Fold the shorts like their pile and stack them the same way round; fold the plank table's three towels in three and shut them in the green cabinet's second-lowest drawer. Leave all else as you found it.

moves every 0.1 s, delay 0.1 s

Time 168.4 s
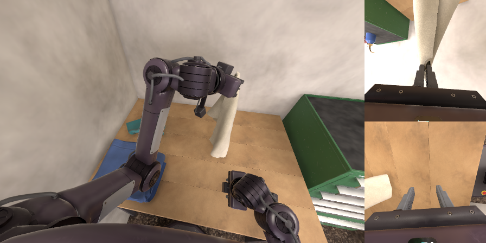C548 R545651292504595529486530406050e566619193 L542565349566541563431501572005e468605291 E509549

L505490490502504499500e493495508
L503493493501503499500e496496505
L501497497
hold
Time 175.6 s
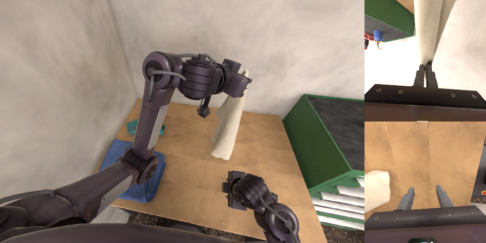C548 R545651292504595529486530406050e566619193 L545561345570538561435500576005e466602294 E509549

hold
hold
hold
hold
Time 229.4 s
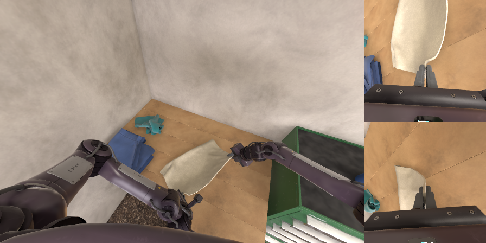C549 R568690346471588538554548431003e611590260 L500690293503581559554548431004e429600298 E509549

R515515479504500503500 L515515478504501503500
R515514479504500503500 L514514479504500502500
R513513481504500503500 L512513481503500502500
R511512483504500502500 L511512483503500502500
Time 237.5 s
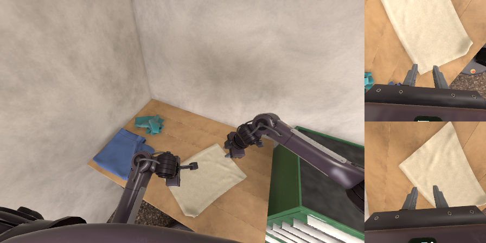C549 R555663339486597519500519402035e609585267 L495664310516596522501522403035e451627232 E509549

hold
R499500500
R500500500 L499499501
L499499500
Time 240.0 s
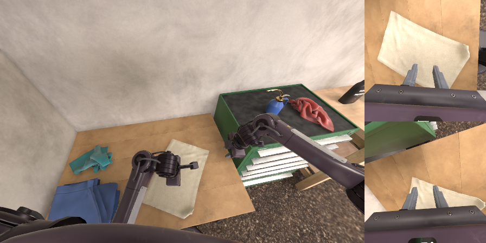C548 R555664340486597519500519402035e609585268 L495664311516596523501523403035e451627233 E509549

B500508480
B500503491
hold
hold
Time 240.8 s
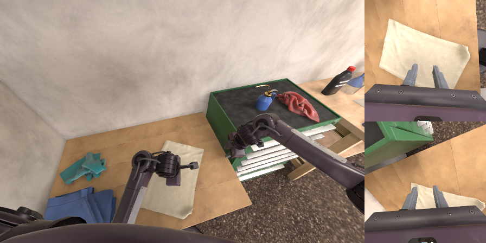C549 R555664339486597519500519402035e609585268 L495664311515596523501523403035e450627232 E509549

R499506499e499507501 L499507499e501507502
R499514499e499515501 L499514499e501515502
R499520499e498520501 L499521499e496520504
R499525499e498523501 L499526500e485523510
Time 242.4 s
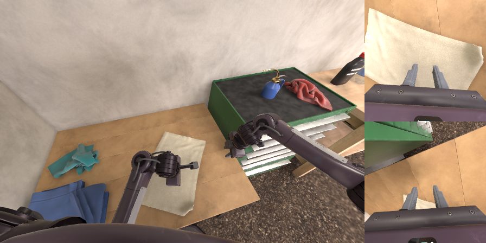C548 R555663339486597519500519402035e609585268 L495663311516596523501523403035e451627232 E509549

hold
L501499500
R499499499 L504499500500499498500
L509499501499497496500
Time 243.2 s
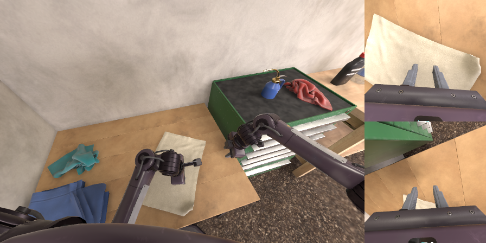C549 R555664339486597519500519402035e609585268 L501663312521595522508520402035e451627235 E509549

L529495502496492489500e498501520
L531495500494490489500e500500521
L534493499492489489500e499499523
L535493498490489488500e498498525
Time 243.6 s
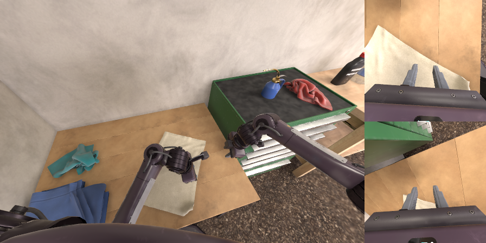C549 R555663339486597519500519402035e609585268 L514661313533592519524511403035e450628243 E509549

L535494496489489488500e498497527
L534495494487488489500e497497529
L533496492485487490500e498495530
L530498490483487492500e498493531
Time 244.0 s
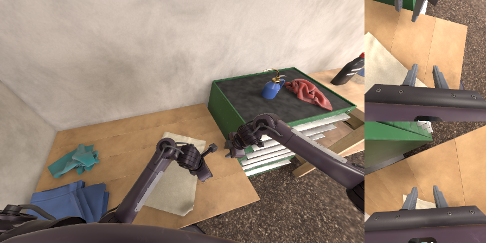C549 R555664339486597519500519402035e609585268 L530659312546588510541489409035e449627254 E509549

L527500489481486494500e497491533
L524502489480485496500e497489534
L519505490479484498500e497487534
L513508492478483501500e496485534
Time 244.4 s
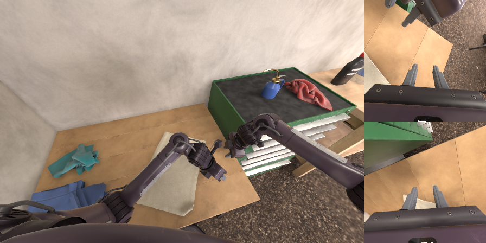C549 R555664339486597519500519402035e609585268 L543659307553585497557462427035e448623268 E509549

L507511494478481503500e496483534
L501513498478479505500e496481533
L494515503478478508500e496479532
L489516508479477509500e497478531
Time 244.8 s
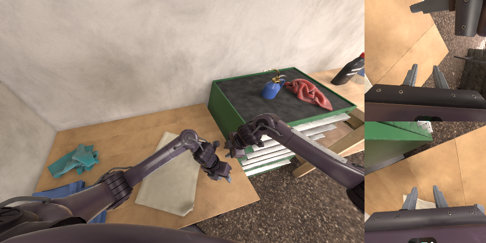C549 R555664339486597519500519402035e609585267 L547664305552584484575446463035e445616282 E509549

L485516514480475510500e496476529
L480515520480474512500e497475528
L475514524482473512500e497474526
L471512530484472513500e495473524
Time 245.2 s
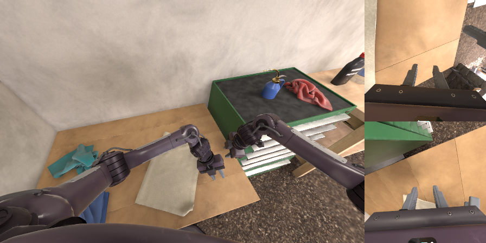C549 R555664339486597519500519402035e609585267 L541672311547585476588455511035e443606294 E509549

L467509535486471513500e496471523
L463507539487471513500e496471521
L458504544489471513500e496469520
L452501549492472513500e496468518
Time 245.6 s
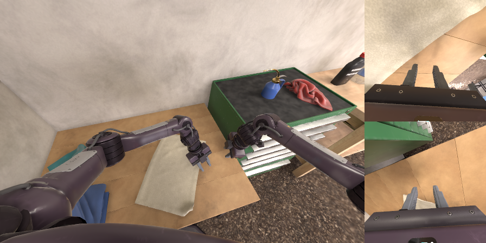C549 R555664339486597519500519402035e609585267 L527677326541588475580479557035e440594304 E509549

L449496551495474512500e497469516
L449493549498478511500e497471512
L450490544500481510500e497475510
L452488540501484509500e499476508
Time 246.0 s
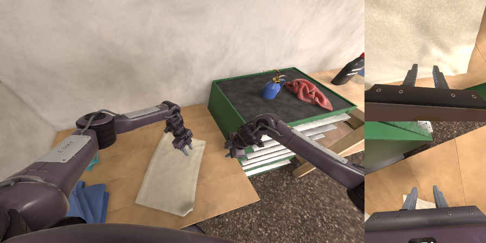C549 R555664339486597519500519402035e609585267 L506676348533593482553498585035e437580311 E509549

L456487536502487508500e501478507
L462486531503489507500e501483505
L466486525502491506500e503486504
L471487520502493505500e503488502
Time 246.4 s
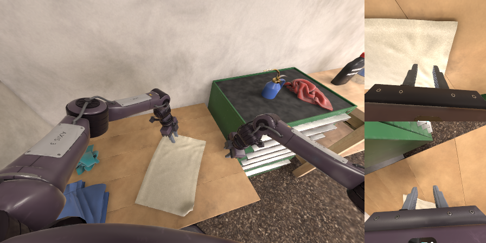C549 R555664339486597519500519402035e609585267 L486670365525596490534501594035e434571313 E509549

L478489516502494503500e503491502
L483492511502496502500e503494502
L490495505501498502500
L496497501
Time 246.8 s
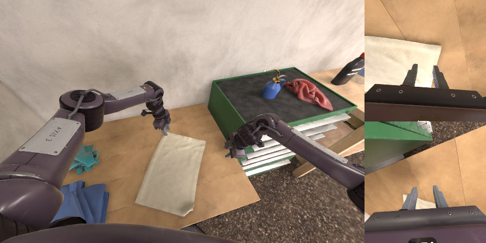C549 R555664339486597519500519402035e609585267 L476666373520598495525500597035e433566314 E509549

hold
hold
hold
hold
L499499496
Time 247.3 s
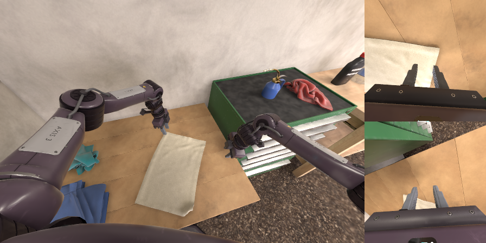C549 R555664339486597519500519402035e609585267 L475665374519598495524500597035e433566314 E509549

L499499495
hold
hold
hold
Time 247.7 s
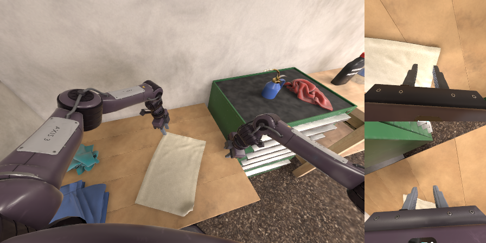C549 R555664339486597519500519402035e609585267 L475665373519598495524500597035e432565314 E509549

R490500506499502500500
R480500513497504501500
R471500519495506501500
R467501522494507501500
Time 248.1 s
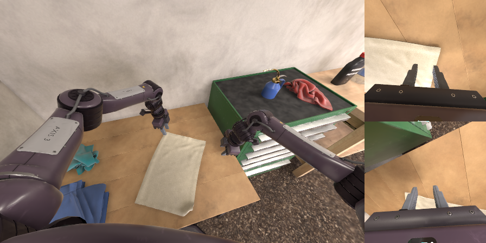C549 R550664343486598516496516401035e605586271 L475665373519598495524500597035e432565314 E509549

R464501523495507501500
R464501523495507500500
R465500523494507500500
R466499522495507501500
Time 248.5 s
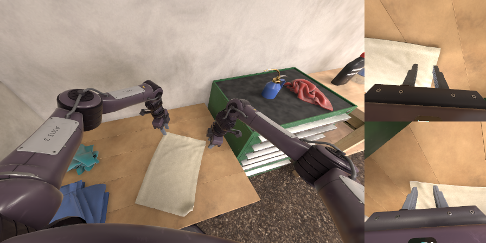C549 R534665354486599509485507401035e587586285 L475665373519598495524500597035e432565314 E509549

R471500519496507501500
R478500514497505501500
R489499507498503500500
R498498501500501500500
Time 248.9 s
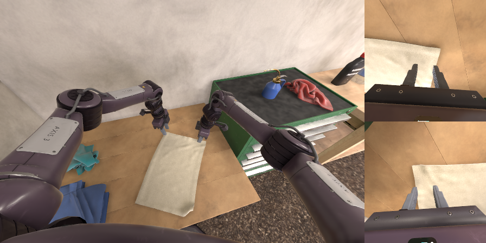C549 R522665362485599503476500403035e566581293 L475665373519598495524500597035e433565314 E509549

hold
R502499497
hold
R501501498 L500500499
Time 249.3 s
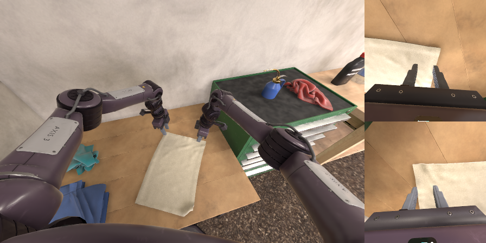C549 R522665362485599504476500403035e564580294 L475665373519598495524500597035e432565314 E509549

R503508500 L502508502
R504516502500500499500 L504516505501500501500
R505518503 L505518506
R505513507 L504517506500500501500
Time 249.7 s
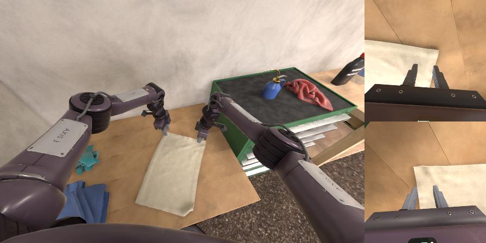C549 R523670363486599503476500403035e560581294 L476670375519598495524500597035e438568314 E509549

R505513504 L503514505500499501500
R503513498501500499500e484501498 L503511503501499501500e537518491
R504512496e500505496 L502510502
R505512493499500499500e503506496 L505507503502501501500
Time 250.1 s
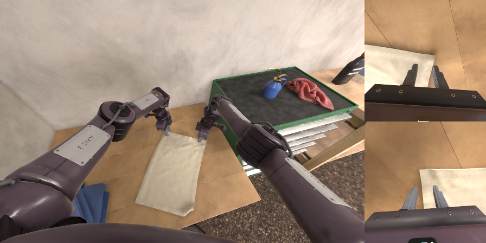C549 R525675367486599505476502403035e549579295 L478677379518598495523501597035e452576312 E509549

R506510493499500499500e504508497 L503507499
R502502497e502503499
Re501501500
hold
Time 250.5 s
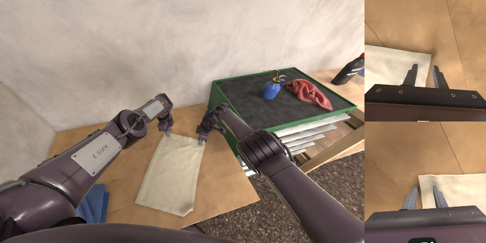C549 R525680366487599503476500403035e549582294 L478680380516599496524500597035e459580309 E509549

R500497496500500500500
hold
hold
hold
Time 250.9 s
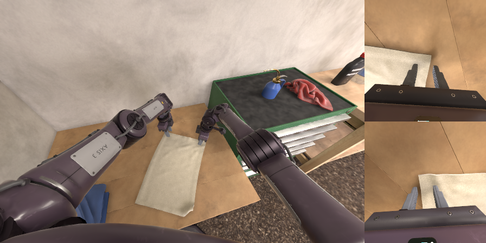C549 R525680366488599503476500403035e549581294 L478680380516599496524500597035e459580309 E509549

hold
hold
L499497495e503504498
L499496494
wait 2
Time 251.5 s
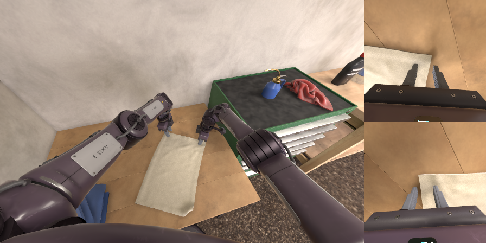C549 R525680366488599503476500403035e549581294 L478679380517599496524500597035e460580309 E509549

hold
R501498495 L500499495
R501500495 L500500495
R501501496 L500501495
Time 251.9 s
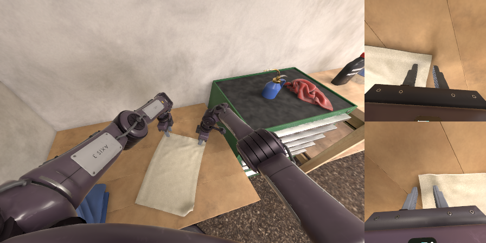C549 R526680366488599503476500403035e549581294 L478680380517599496524500597035e460581309 E509549

R500501496 L500502496
R500501495 L501502496
R500501495 L501502495
L500502495
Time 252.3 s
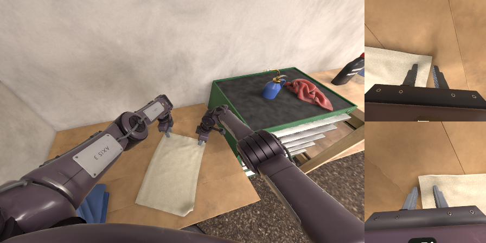C549 R525681367488599503476500403035e549582294 L479681380516599496524500597035e460581309 E509549

R500501495
R500501496
hold
hold
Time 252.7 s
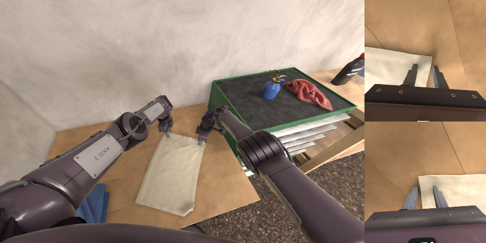C549 R525682367488599503476500403035e549582294 L478682380516599496524500597034e460582309 E509549

R500500496500500500497 L501502495500500500497
hold
L500501495
L500501496500500499497
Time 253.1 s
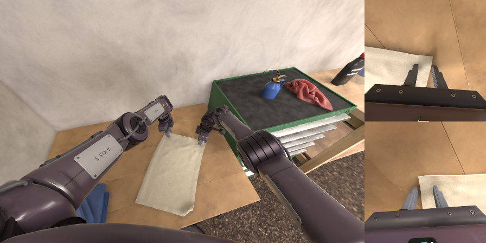C549 R525682367488599503476500403033e549582294 L479682380516599496524500597031e460582309 E509549

R500500496501500500497
L501501497501500500497
R501500497500501500497
R501501497 L501502497501500500497
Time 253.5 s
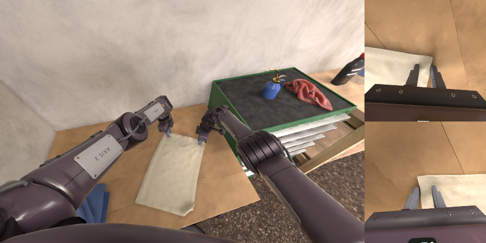C549 R525682367488599503476500403026e549582294 L479682380516599496524500597026e460582309 E509549

R501501497501500500497
L500501497501500500497
R501502498500500500497
L500501497500500499497
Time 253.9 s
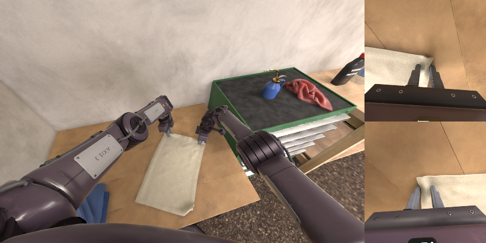C549 R525682367488599503476500403021e549582294 L479682380516599496523500597021e460582309 E509549

R501501497501500500497
R501501497501500500500 L500502497501500500497
R501501497501500500497
L500502497501500500497
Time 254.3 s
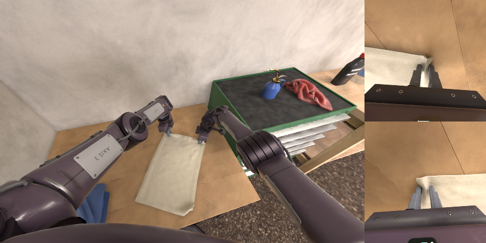C549 R525682367487599503476500403016e549582294 L479682380516599496523500597016e460582309 E509549

R501502498500500500497
L500501498500501500497
R501501497500500500497
L500502498501500499497
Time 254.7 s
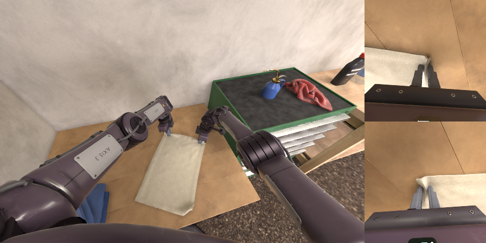C549 R525682367487599503476499403010e549582294 L479682380516599496524501597011e460582310 E509549

R501502497501501500497
L500501497500500500497
R501501497500500500497
hold
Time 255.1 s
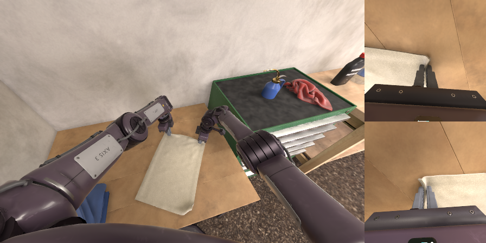C549 R525682367487599503476500403004e549582294 L479682380516599496524500597004e460582309 E509549

hold
hold
L500502497501500500507
R501502497501500500507
L500501497
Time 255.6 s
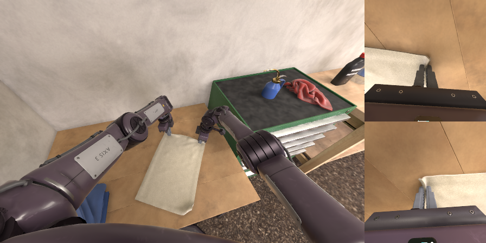C549 R525682367487599503476499403004e549582294 L479682380516599496524500597004e460582309 E509549

R501501498
R501501497500500500507 L500501497500500500507
L500502496
hold
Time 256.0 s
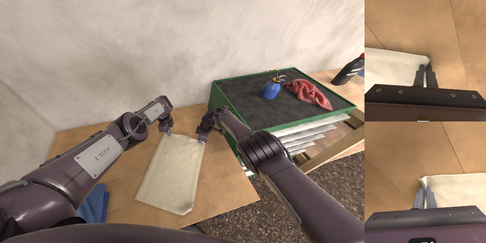C549 R525682367487599503476500403005e549582294 L479682380516599496524500597005e460582309 E509549

L500501496
hold
L500502497
hold
